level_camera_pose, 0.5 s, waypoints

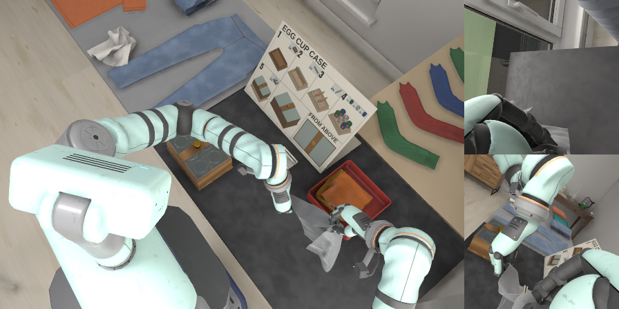R 233 885 244, -23 97 4, -36 -13 93, 0, tips 16 36 103, 17 49 105, 3 47 104. L 134 990 349, 26 88 41, -22 -36 91, 0, tips 13 -37 103, 18 -46 105, 3 -46 104. Base. Camera 1228, 0 90 43, 100 0 0
R558721311477597504464487593000t500500500i500500500m500500500 L533748337526588541478464591000t500500500i500500500m500500500 B500500500

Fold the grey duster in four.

R555726309472596504459484590000t499513495i500489496m500497498 L530744339520589540495460592000t501487494i499508497m500504498
